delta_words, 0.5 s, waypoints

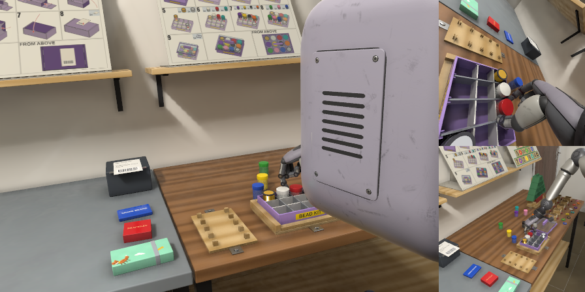R 160 318 761, 0 100 0, -88 0 47, 22, tips 12 15 104, 13 61 105, 6 38 55, -8 35 49. Base. Camera 367, -2 26 97, 100 7 0

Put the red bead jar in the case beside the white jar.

R right 3 up 25 away 11 cw 1 open 4t500499500i499505500m500499504r500499504 B500500500
